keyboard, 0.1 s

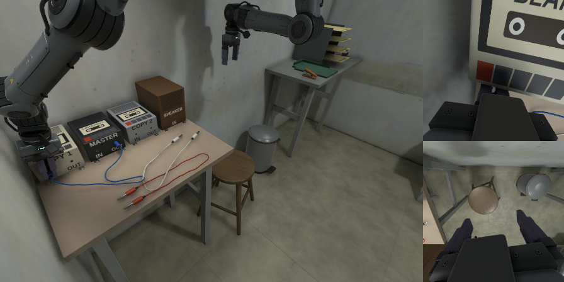R 104 314 1101, 0 100 0, 57 0 82, 94. L -498 488 454, -11 99 -11, 71 16 68, 12. Base. Camera 533, 2 61 79, 100 -3 0

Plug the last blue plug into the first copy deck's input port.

L> d1 r3 z16
